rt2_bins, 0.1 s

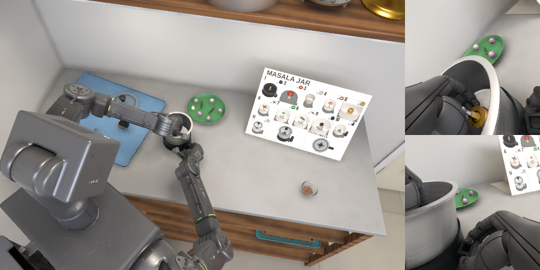R 524 131 24, 18 68 -71, 97 -25 0, 16, tips 12 23 104, 20 52 106, 5 52 105, -8 36 47, -18 35 43. L 542 207 53, 1 0 -100, -92 -39 -1, 30, tips 12 -15 104, 20 -57 106, 5 -58 105, -9 -34 55, -18 -33 50. Base. Camera 43 -269 1082, 45 31 -83, 62 -78 5

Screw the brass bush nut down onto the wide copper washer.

0 128 128 128 128 128 128 251 128 128 128 128 128 128 128 128 128 128 128 128 128 128 128 128 128 128 128 128 128 177 128 128 128 128 130 128 128 130 128 128 128 128 128 128 128 128 128 128
